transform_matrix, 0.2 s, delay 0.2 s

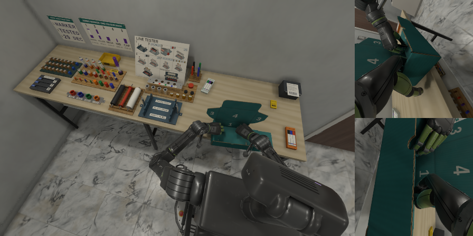R 489 -75 818, 46 -24 -85, 46 89 0, 0, tips 15 39 124, 19 50 123, 5 51 125, -12 50 122, -27 50 109. L 452 113 829, 50 6 -87, -11 99 0, 65, tips 15 -9 125, 21 -89 126, 4 -90 125, -12 -86 122, -28 -87 109. Base. Camera -34 202 1783, 47 15 -87, 27 -96 -2
right matrix: -0.757 0.462 0.463 0.489 0.393 0.887 -0.242 -0.075 -0.522 -0.001 -0.853 0.818; gripper: 0.000; thumb: 0.015 0.039 0.124; index: 0.019 0.050 0.123; middle: 0.005 0.051 0.125; ring: -0.012 0.050 0.122; little: -0.027 0.050 0.109
left matrix: -0.860 -0.114 0.497 0.452 -0.099 0.993 0.058 0.113 -0.501 0.001 -0.866 0.829; gripper: 0.065; thumb: 0.015 -0.009 0.125; index: 0.021 -0.089 0.126; middle: 0.004 -0.090 0.125; ring: -0.012 -0.086 0.122; little: -0.028 -0.087 0.109
base: 0.000 0.000 0.000

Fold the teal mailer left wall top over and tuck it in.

right matrix: -0.768 0.466 0.439 0.486 0.392 0.885 -0.253 -0.078 -0.506 -0.022 -0.862 0.800; thumb: 0.020 0.073 0.106; index: 0.020 0.035 0.116; middle: 0.005 0.042 0.120; ring: -0.012 0.045 0.120; little: -0.027 0.049 0.109
left matrix: -0.824 -0.120 0.553 0.458 -0.096 0.993 0.071 0.114 -0.558 0.006 -0.830 0.825; gripper: 0.056; thumb: 0.015 -0.014 0.124; index: 0.021 -0.082 0.126; middle: 0.004 -0.085 0.125; ring: -0.012 -0.083 0.122; little: -0.028 -0.085 0.109
